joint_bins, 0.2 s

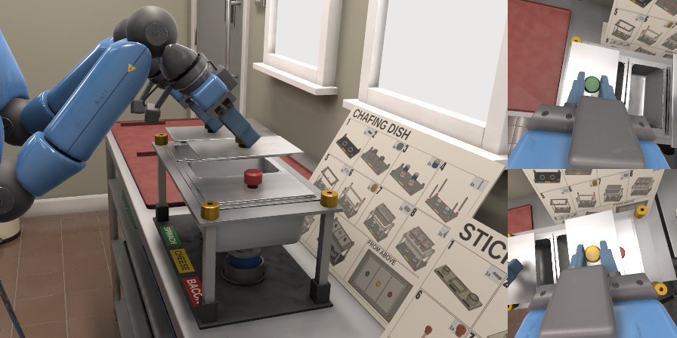R joints 0 11 131 -1 -99 1, 563 -216 260, 68 -1 -73, -1 -100 0, 29. L joints -34 17 115 -22 -94 24, 566 -13 232, 68 -1 -73, -1 -100 0, 29. Torso joints 701. Base. Camera 270 -1021 490, 34 88 -32, 94 -35 4

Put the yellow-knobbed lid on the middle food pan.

128 128 128 128 128 128 50 122 130 123 124 129 133 51 128 128 128 128
